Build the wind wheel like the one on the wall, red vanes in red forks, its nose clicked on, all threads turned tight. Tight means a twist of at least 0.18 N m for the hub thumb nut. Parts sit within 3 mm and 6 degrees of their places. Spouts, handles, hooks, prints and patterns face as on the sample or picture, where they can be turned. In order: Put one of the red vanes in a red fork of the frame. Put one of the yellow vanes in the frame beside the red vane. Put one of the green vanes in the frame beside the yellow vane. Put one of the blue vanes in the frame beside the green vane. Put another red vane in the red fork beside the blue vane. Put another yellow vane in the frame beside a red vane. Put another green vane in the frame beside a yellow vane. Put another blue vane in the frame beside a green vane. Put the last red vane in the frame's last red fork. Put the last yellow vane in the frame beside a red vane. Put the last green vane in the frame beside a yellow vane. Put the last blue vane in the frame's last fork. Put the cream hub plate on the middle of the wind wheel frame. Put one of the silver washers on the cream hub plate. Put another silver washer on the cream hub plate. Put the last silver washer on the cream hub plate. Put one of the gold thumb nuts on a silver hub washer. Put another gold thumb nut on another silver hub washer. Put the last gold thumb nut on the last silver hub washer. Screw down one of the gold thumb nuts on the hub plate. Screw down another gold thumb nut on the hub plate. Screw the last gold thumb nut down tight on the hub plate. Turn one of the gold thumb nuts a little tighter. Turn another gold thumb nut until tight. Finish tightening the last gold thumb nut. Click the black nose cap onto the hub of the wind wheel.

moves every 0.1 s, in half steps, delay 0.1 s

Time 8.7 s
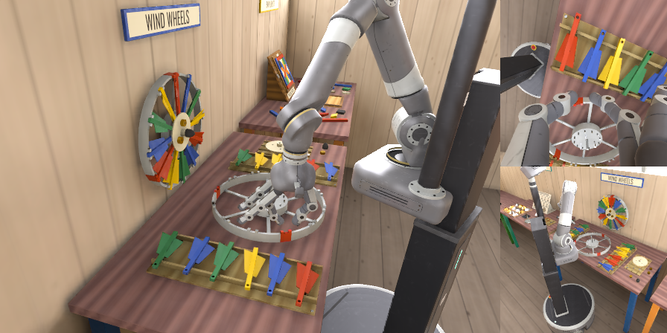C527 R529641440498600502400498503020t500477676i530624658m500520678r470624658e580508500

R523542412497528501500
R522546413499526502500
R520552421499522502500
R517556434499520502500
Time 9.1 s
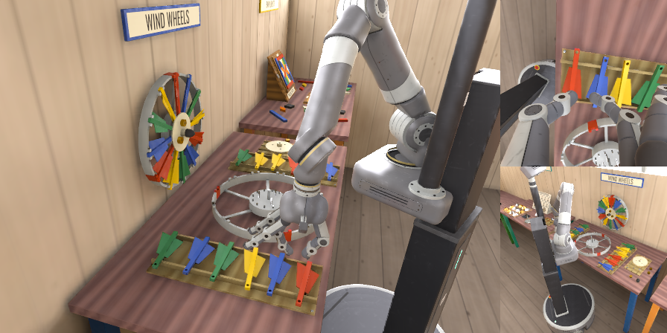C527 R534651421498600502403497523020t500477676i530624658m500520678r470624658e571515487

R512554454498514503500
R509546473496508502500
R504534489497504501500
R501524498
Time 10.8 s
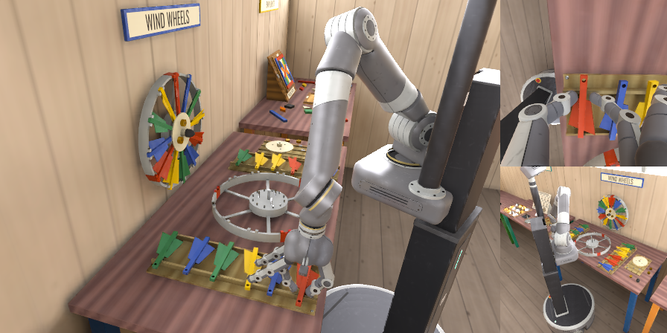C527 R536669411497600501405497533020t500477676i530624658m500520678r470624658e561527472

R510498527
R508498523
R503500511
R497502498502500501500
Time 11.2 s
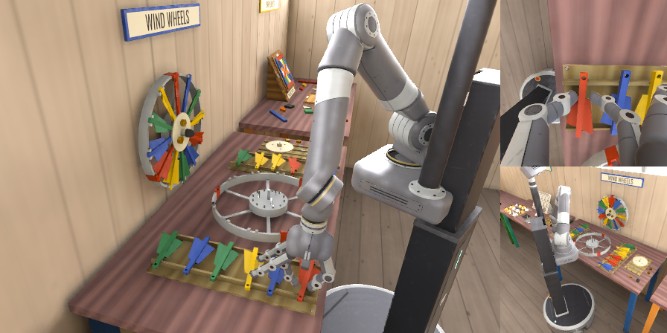C527 R538670416497600501406497533020t500477676i530624658m500520678r470624658e563524475

R498504496502500504500
R501506498502500508500
R503506499502500508500
R503506499502500508500
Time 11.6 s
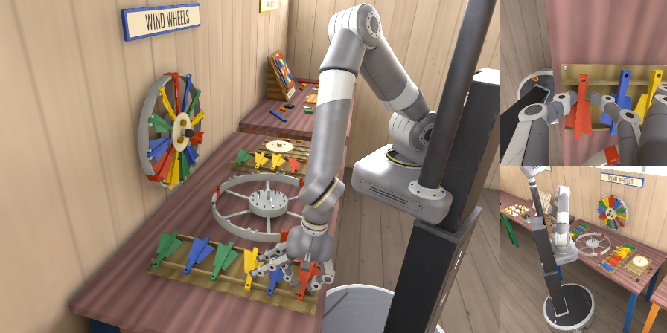C527 R538671416494600502406493533020t500477676i530624658m500520678r470624658e564524472

hold
hold
R500500500
hold
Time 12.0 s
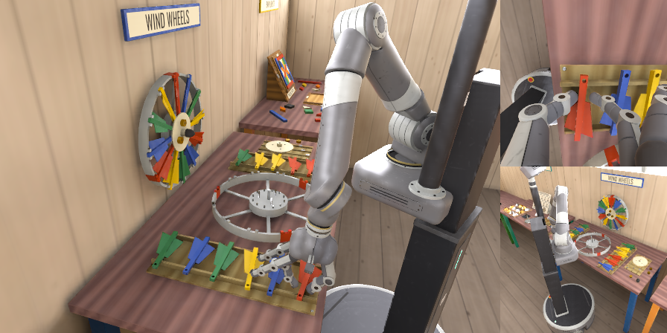C527 R538671416490599503406490533020t500477676i530624658m500520678r470624658e566524469

Rt500504500i500501499m500496500r500501499
Rt500505500m500495500
Rt500505500m500495500
Rt500505500m500495500
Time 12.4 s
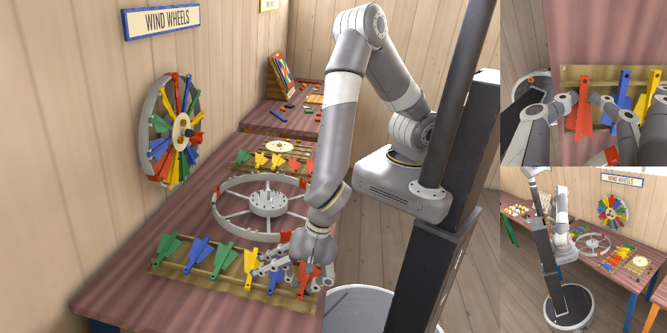C527 R538671416490599503406490533015t500480676i530623659m500518678r470623659e565524469

Rt500501500m500499500
Rt500508497i500500499m500487495r500500499
Rt500516493i500497503m500475488r500497503
Rt500522489i500493505m500467481r500493505
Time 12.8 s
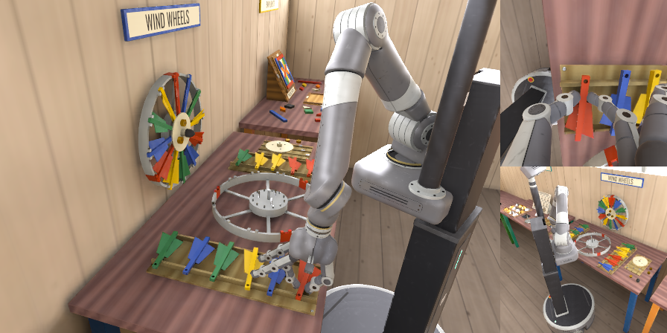C527 R538671416490599503406490533009t500482676i530621661m500515678r470621661e565524469

Ri500493506m500468483r500493506
Rt500522490i500492506m500467483r500492506
Ri500492505r500492505
R500498500t500521490i500493505r500493505
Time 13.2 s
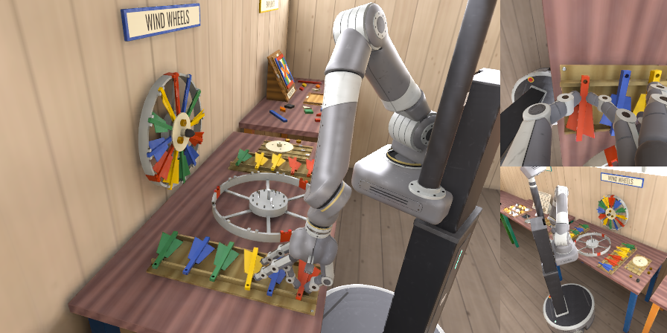C527 R538672416490599503406490533007t500483675i530612667m500514677r470612667e565524469

R500494500i500494504r500494504
R500484500i500494504r500494504
R500472504500502500500i500498501r500498501
R499454518500514500500
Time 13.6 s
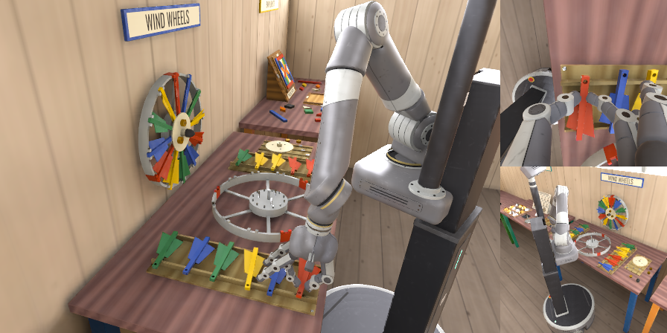C527 R538669416490599503406490533007t500484675i530604672m500514678r470604672e566523470

R495440534498530499500i500499500r500499500e527464545
R491434552495548497500
R488436569496564495500i500496502r500497502
R489450576496570495500i500496502r500496502
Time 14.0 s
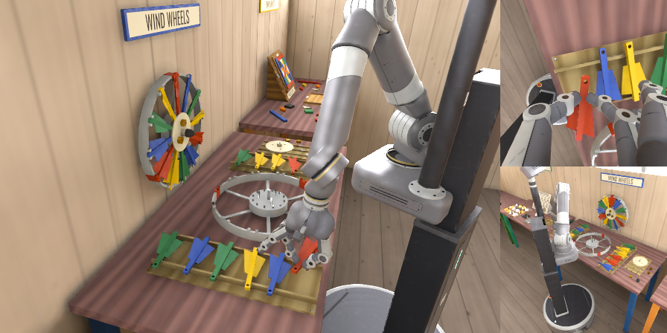C527 R536656425492600503419492558007t500484675i530603673m500514678r470603673e573515479

R489470579496574495500
R486486582496574495500i500496502r500498501
R486496582498574496500r500498501
R487500580499574495500
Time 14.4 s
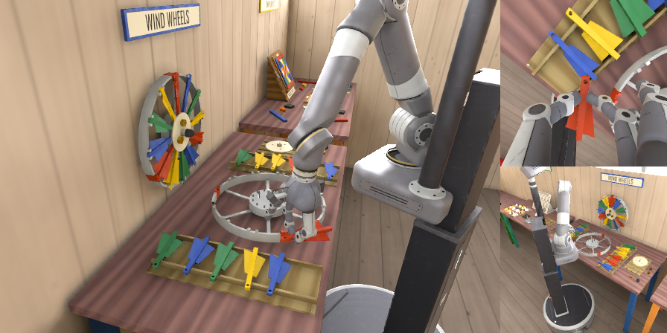C527 R534650443497600502464497593007t500484675i530599675m500514678r470600675e582508488

R487500580500576496500
R486500582500576496500
R487500583500574496500
R488500581502574497500
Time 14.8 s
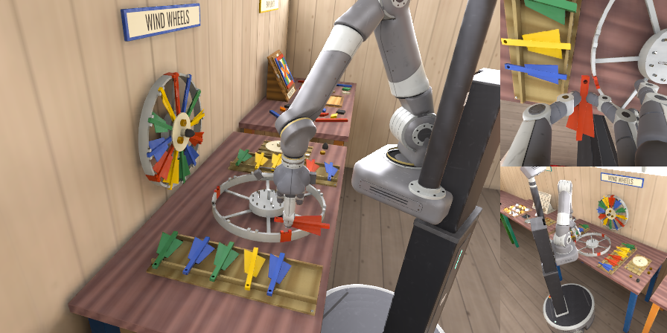C527 R531650461502600502522498598007t500484675i530598675m500514678r470598675e585506493

R487500580505574496500
R487500580505574496500
R487502580505574496500
R488510578505570496500e484508521
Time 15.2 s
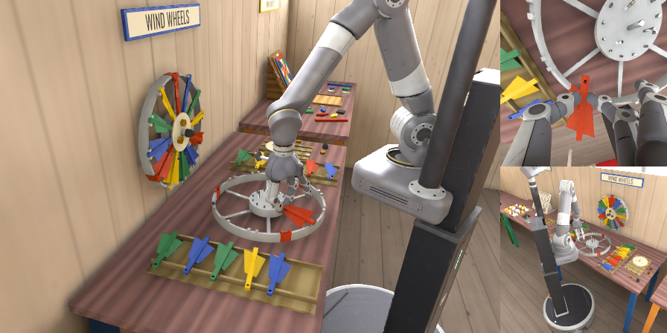C527 R528650479506600501572495569007t500484675i530597676m500514678r470598675e585506496

R489522572506564494500
R492536555505550496500
R495542534504532498500
R499536518503514499500
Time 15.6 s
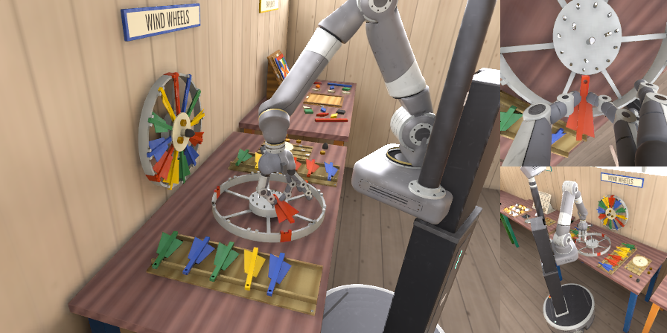C527 R526656493510599501594490531007t500484675i530597676m500514678r470598675e580508500

R499526506502504501500
R501512498
hold
hold
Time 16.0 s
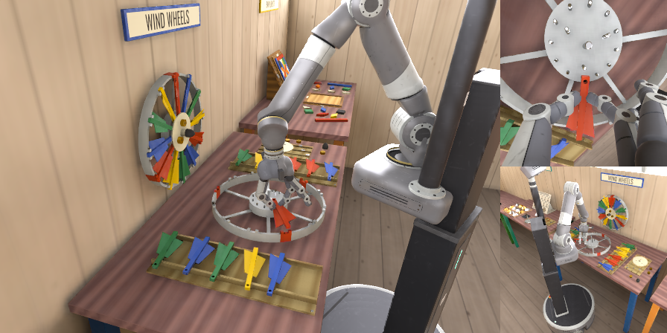C527 R526661494510599501596490527007t500484675i530597676m500514678r470598675e575511500

hold
hold
R500504500
R498508499
R496512500e491506488
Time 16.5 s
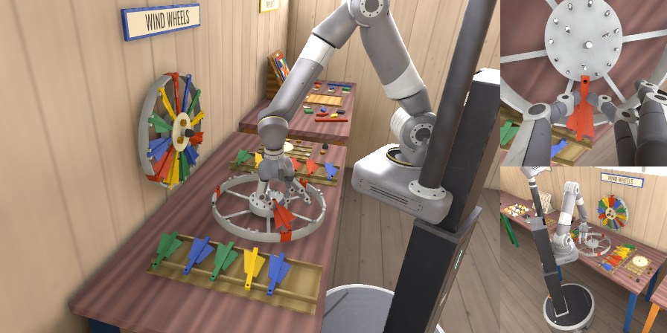C527 R526661494510599501596490527007t500484675i530597676m500514678r470598675e575511500

R496514500e489506482
R498516499e489506487
R500514500502502501500e490506490
R500512500e493504489
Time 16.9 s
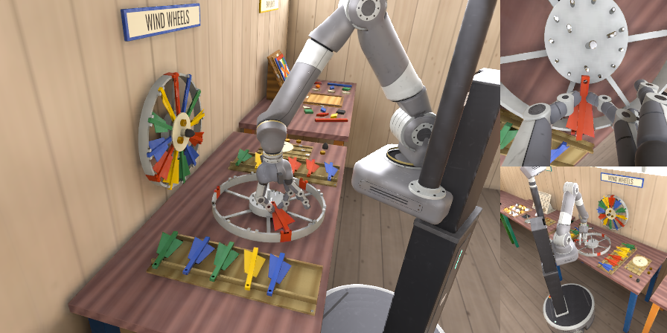C527 R526665494510599501596490527007t500484675i530597676m500514678r470598675e572513497

R500508500e494504490
Re499502495
hold
R502500501
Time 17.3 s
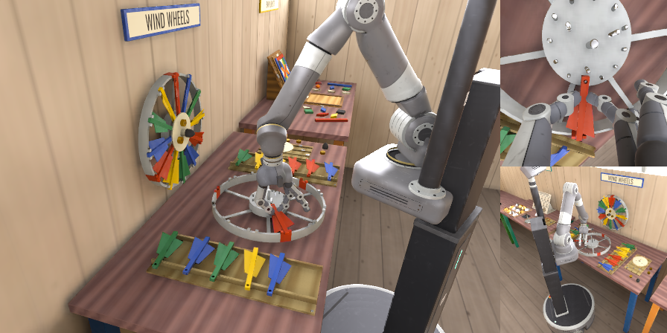C527 R525666494510599502596490527007t500484675i530597676m500514678r470598675e571514496

hold
Rt500516493i500499500m500475488
Rt500506498m500491497
Rt500499500i500501500m500501500
R501498503t500498500i500501500m500502500
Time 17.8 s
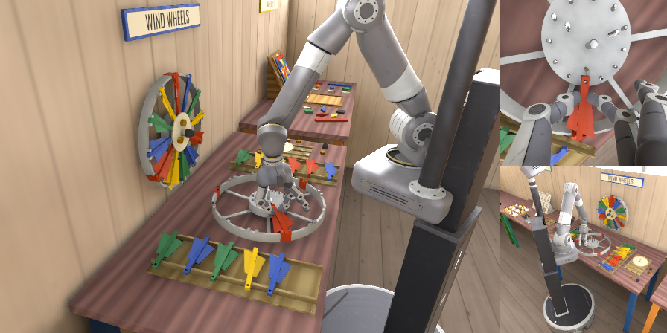C527 R526666494510599502596490526009t500483675i530596676m500515678r470598675e571514496

Rt500497500m500502500
Rt500497499m500502499
R500498500
Rt500499500i500505497m500502500r500505497
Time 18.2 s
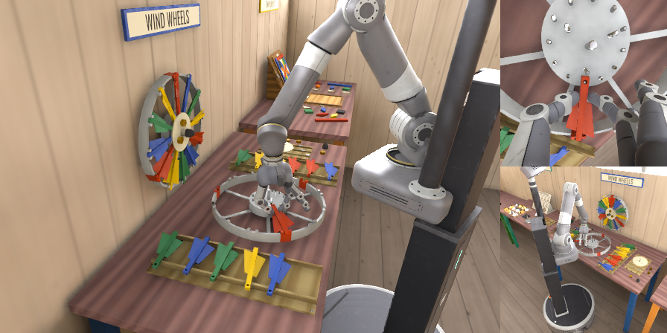C527 R526666494510599502596490526015t500480675i530598676m500517678r470598675e571514496

Rt500499501i500515491m500502501r500515491
R500498500t500499501i500516490r500516490
R500486500i500516489r500516489
R499472497500496500500t500499500i500513490m500501500r500513490
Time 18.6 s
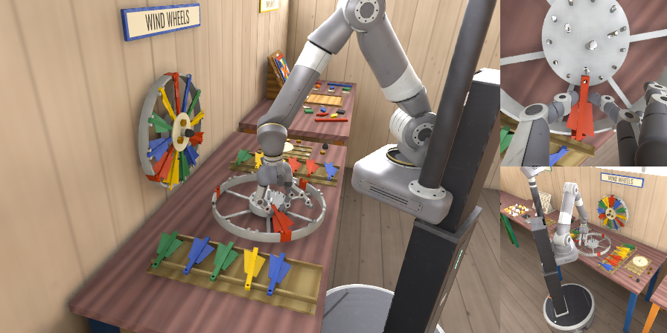C527 R526666494510599502596490526018t500478676i530612667m500519678r470612667e572514496

R498456487497484501500i500510492r500510492
R494446474497472501500i500507495
R487448458495454501500r500503497
R482456443495438501500i500501499
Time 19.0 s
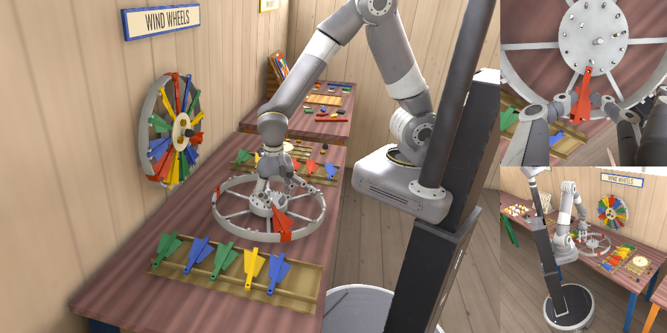C527 R524655490509600502590491542019t500478676i530624657m500520678r470623658e578509496

R478472437495430501500
R480488433495428501500i500502498
R481498436495430501500
R481500436494430503500
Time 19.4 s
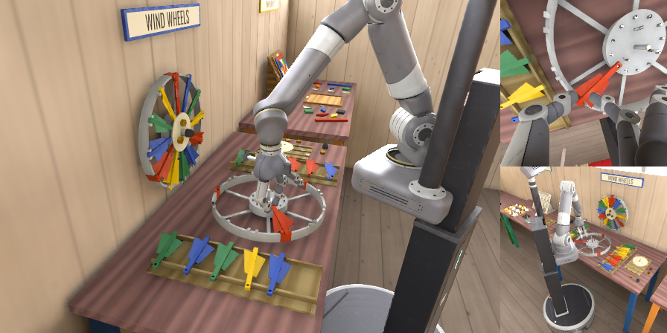C527 R520650476507600502555495583019t500478676i530622659m500520678r470624657e580508494

R480500433494430503500
R482500434496428502500
R481500436496428502500
R481500436496430502500
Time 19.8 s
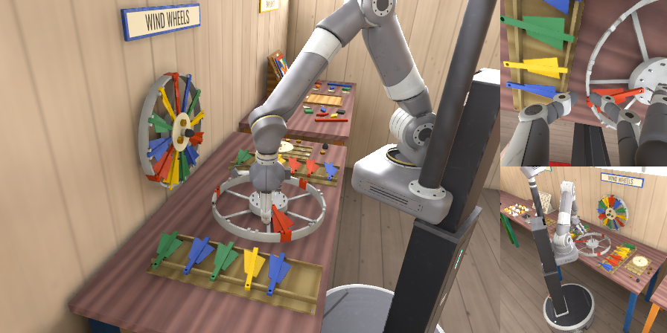C527 R515650461504600502503498600019t500478676i530623659m500520678r470624657e576511492

R481500436496430502500
R482500434498428503500
R479498435498428503500
R481500436498430503500e471522495
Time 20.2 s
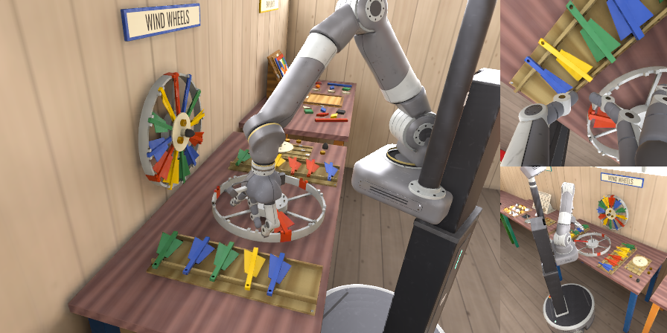C527 R511650447501600502449499586019t500478676i530623659m500520678r470624657e570515490

R481506436498430503500
R481512436498430503500
R483528437501432503500
R484544443501436503500
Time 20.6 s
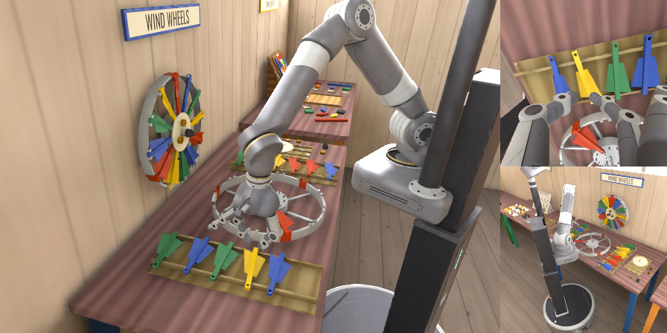C527 R506652432498600501412498547019t500478676i530623659m500520678r470624657e563521487

R487550458501452503500
R493546473499472502500
R498534487499488502500
R499524497499496502500
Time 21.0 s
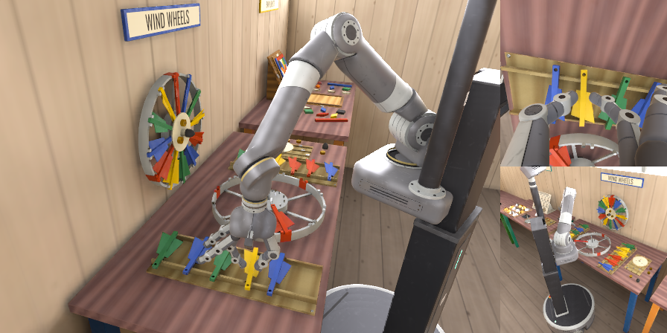C527 R504663424497600501401497517019t500478676i530623659m500520678r470624657e555530482

R500512500
hold
hold
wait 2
R499504502
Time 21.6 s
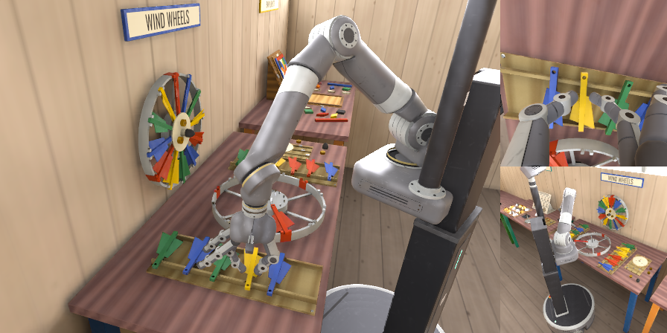C527 R504665424497600501401497516019t500478676i530623659m500520678r470624657e554531481

R500510500
R498514499
R498516499
R500514500
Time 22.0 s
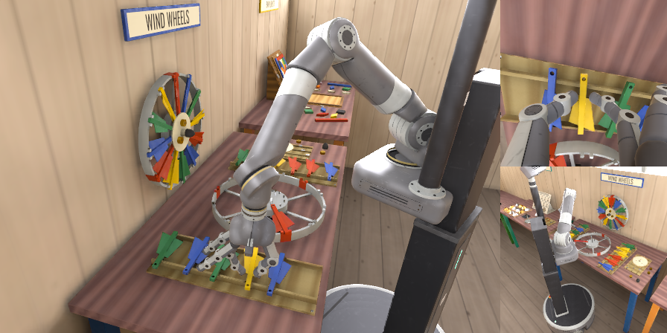C527 R504667424497600501401497516019t500478676i530623659m500520678r470624657e553533481

R500510500
R500506504
R502502508
R502500508
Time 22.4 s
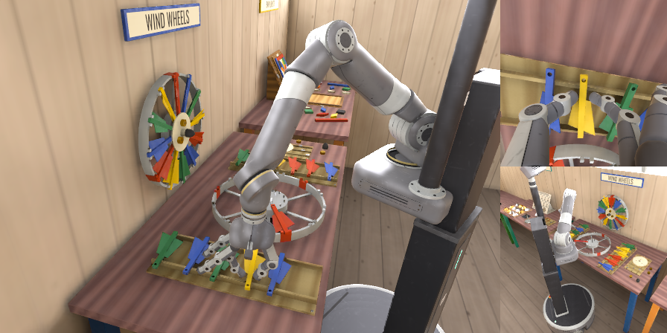C527 R504670424497600501401497516019t500478676i530623659m500520678r470624657e552534480

R502498508
R501500503
R499500497
R500504496500500504500
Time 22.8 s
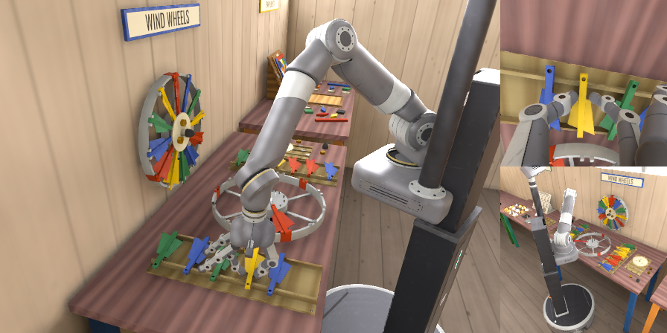C527 R504670425497600501401497516019t500478676i530623659m500520678r470624657e552533481

R502508497501500510500
R503508499501500510500
R503504499500500507500
hold
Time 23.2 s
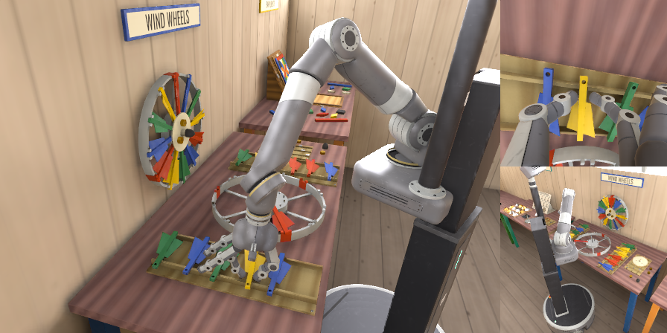C527 R504671425491600501402491516019t500478676i530623659m500520678r470624657e554532478

R500500500
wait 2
Rt500505500i500502498m500494500
hold
Rm500494500
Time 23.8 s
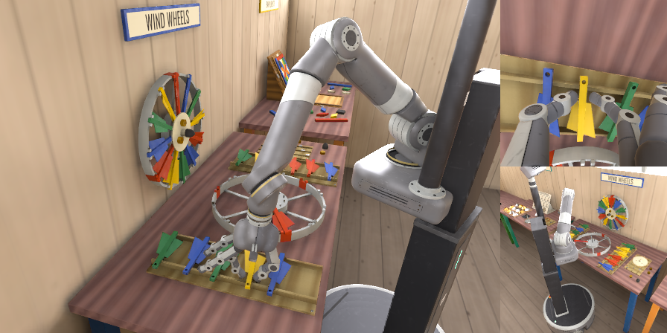C527 R504671425490600501402490516018t500478676i530623659m500519678r470624657e554532478

Rt500505500m500494499
Rt500504499i500502498m500492497r500499501
Rt500512495i500499501m500480491r500496504
Rt500519490i500495504m500469483r500493506
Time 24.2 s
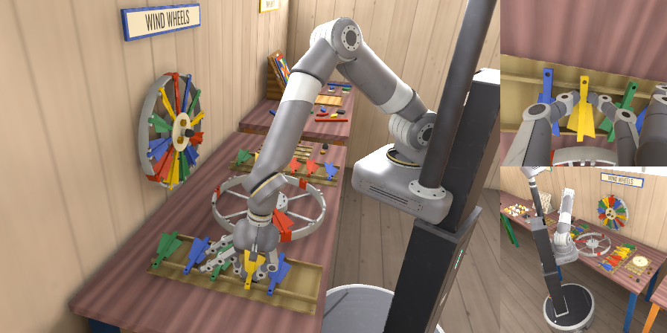C527 R504671425490600501402490516010t500482676i530622660m500515678r470624657e554532478

Rt500521490i500492506m500467482r500492506
Rt500521490i500491507m500466482r500492506
R500500500i500492506r500492506
Ri500492505r500492505
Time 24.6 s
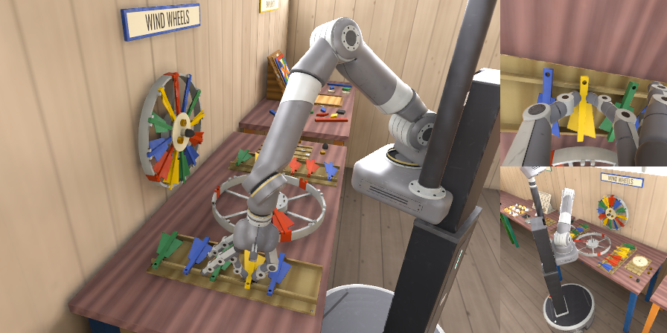C527 R504671425490600501402490516007t500483675i530613666m500514678r470615665e554532478

R500498500i500495503r500492505
R500490500i500496503r500492505
R499480502i500494503r500492505
R504466509500506500500i500496502r500492505
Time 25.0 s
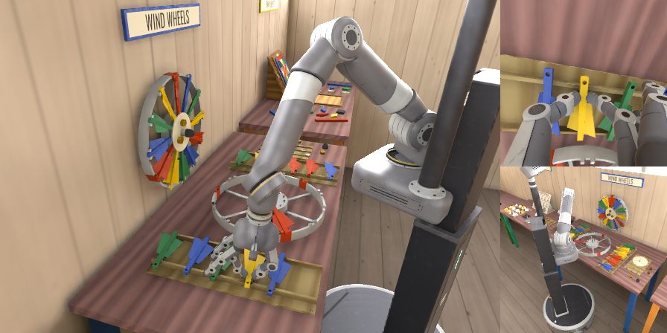C527 R504670425490600501402490516007t500483675i530607671m500514678r470605671e554532478

R508450518500516500500i500499500r500492504
R515440534498530499500i500497501
R521434551498544496500e543450541
R528440564496554495500i500495503r500498501
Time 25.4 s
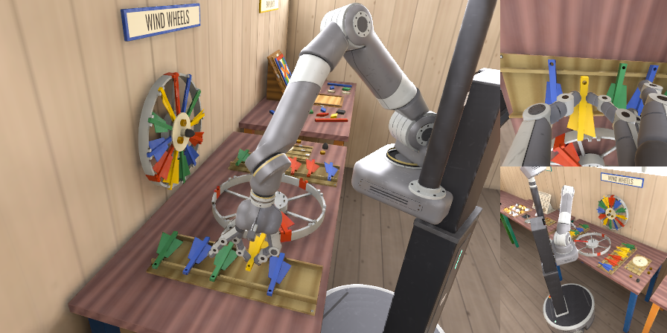C527 R506659430491600502406490533007t500483675i530601673m500514678r470596676e560524482

R530456572496560495500i500495502
R532474576499564495500
R534490582499568495500
R533498583499570495500
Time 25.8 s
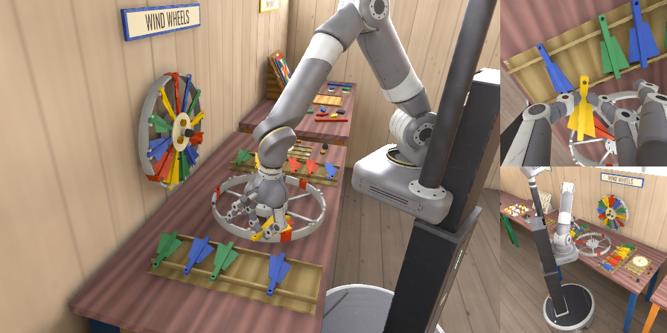C527 R513650446494600502431494573007t500483675i530595676m500514678r470595676e571514490

R533500583500570496500
R534500582501570494500
R536500583501570494500
R533500583502568497500
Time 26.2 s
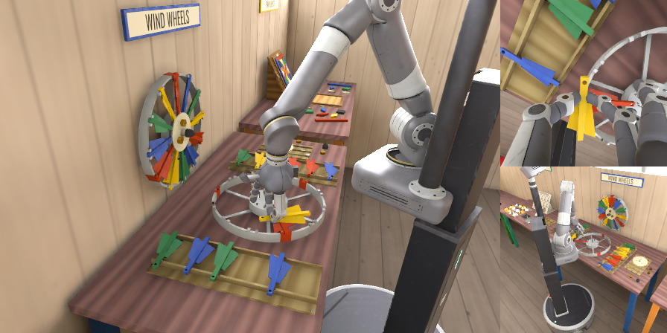C527 R521650465500600503479497598007t500483675i530595676m500514678r470595676e579509494

R533500583504568498500
R534500582505570496500
R534500582505570496500
R533506579506566497500
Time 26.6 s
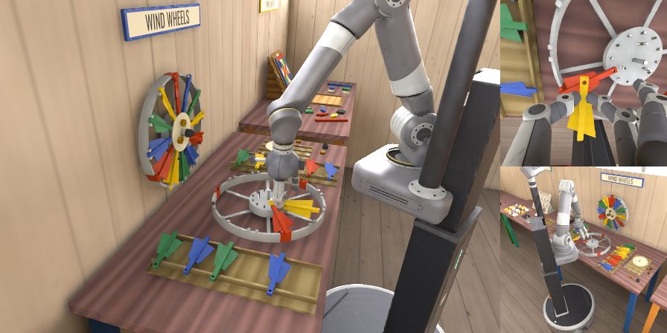C527 R529650484504600504533495594007t500483675i530595676m500514678r470595676e586505497

R532520573506560497500
R524532558505548499500
R515540538504532498500
R509538521503516499500
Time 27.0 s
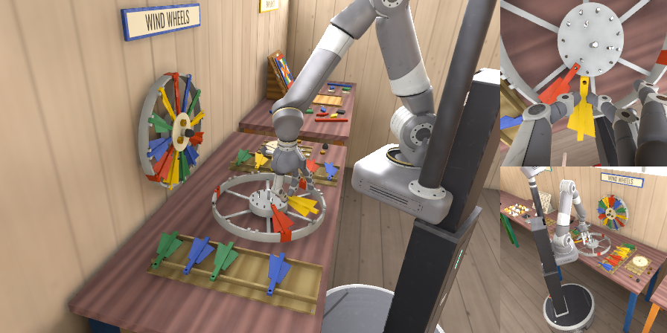C527 R535655498508600505569491572007t500483675i530595676m500514678r470595676e587505499

R503528506503506499500
R500516500
R498506499
hold
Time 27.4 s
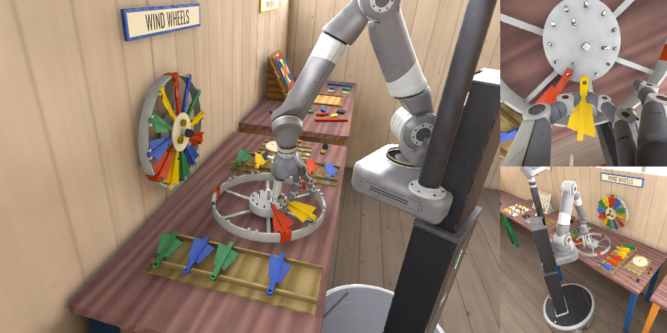C527 R536661500509599506573490568007t500483675i530595676m500514678r470595676e581508499

hold
hold
hold
R501504498
R501510498
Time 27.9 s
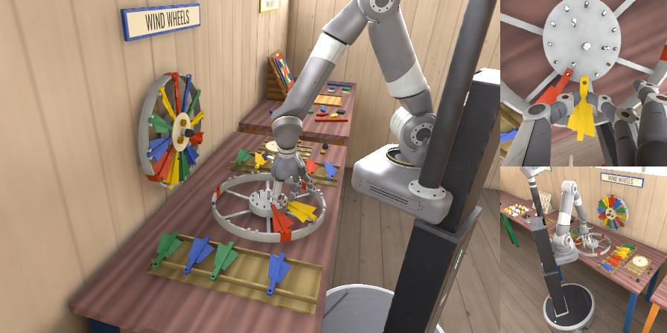C527 R536661500509599506572490568007t500483675i530595676m500514678r470595676e581508499

R501514498498498499500
R498514499
R498514499
R501516498
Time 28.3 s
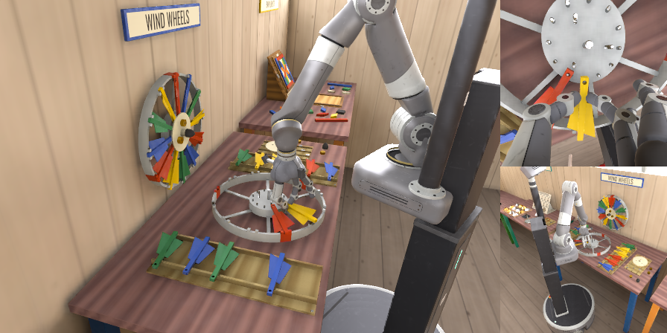C527 R536664499509599505572490569007t500483675i530595676m500514678r470595676e578509499

R501514498
R502508501
R502504501
hold
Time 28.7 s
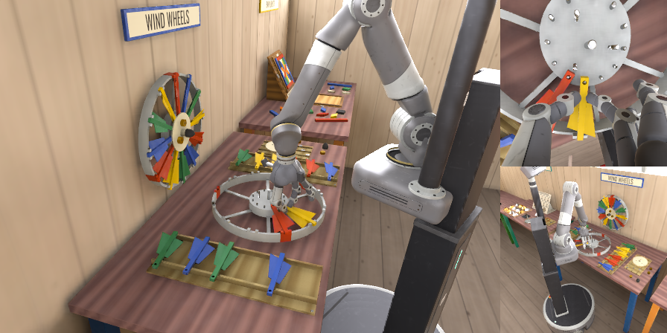C527 R536667499509599505572490569007t500483675i530595676m500514678r470595676e576511499

hold
Rt500511496m500482493
Rt500499500m500499500
R502500501t500498500m500501500
Rt500497500m500502500
Rt500497500m500503500
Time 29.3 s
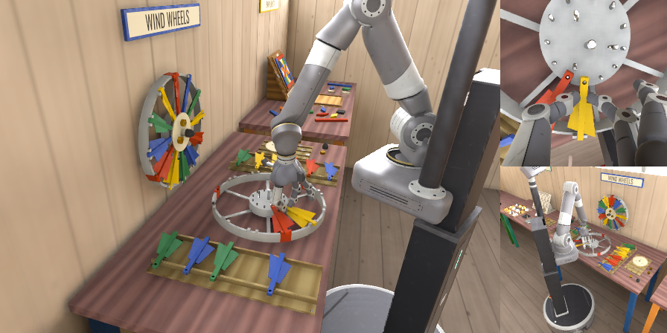C527 R536666499509599505572490569011t500481675i530595676m500515678r470595676e576511499

R500502500
Rt500498500e499500509
Rt500497500
hold
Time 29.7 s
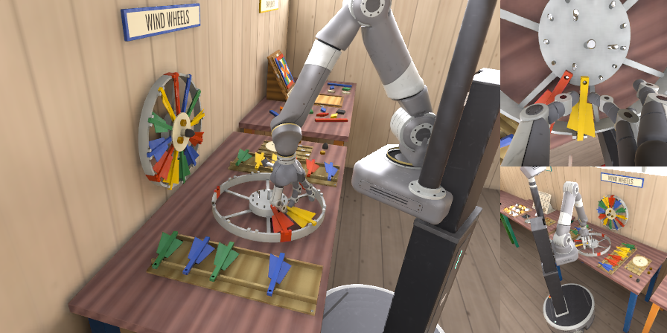C527 R536667499509599505572490569015t500480675i530595676m500518678r470595676e576511500

Rt500497500
hold
R500498500t500497501
Rt500496501
hold
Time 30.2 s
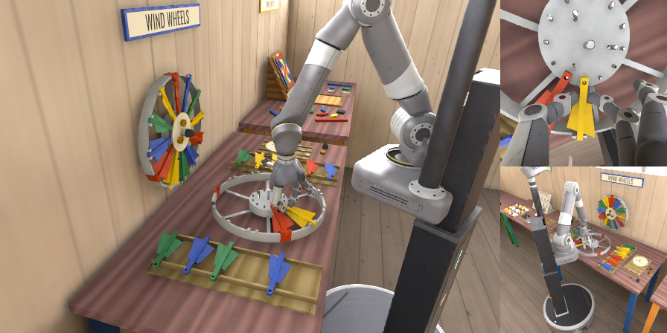C527 R536666499509599505572490569016t500479675i530595676m500518678r470595676e576511500

hold
R498486499
R495470497500498500500
R489452487499488502500t500500501i500507497m500502499r500507497
R481442473497476501500t500502500i500518490r500517491
